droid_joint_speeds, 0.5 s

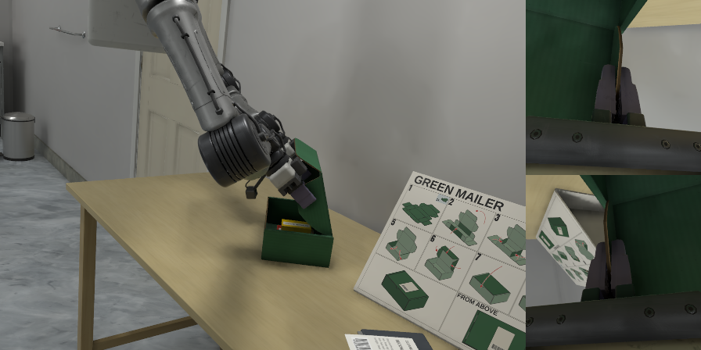R joints 31 31 -83 111 -13 -86 95, 418 -111 162, 73 -13 -67, 20 98 2, 2. L joints 29 35 -77 110 -11 -69 80, 447 111 161, 74 -7 -67, 7 100 -2, 2. Torso joints 542. Base. Camera 159 -1278 542, 12 96 -27, 99 -9 11

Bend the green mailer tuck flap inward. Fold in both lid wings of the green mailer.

[-0.18, -0.11, -0.31, -0.38, -1.05, -0.03, 0.46, 1.00, -0.30, -0.04, -0.11, -0.33, -1.33, 0.23, 0.72, 1.00, 0.002, 0.000, 0.000, 0.000]
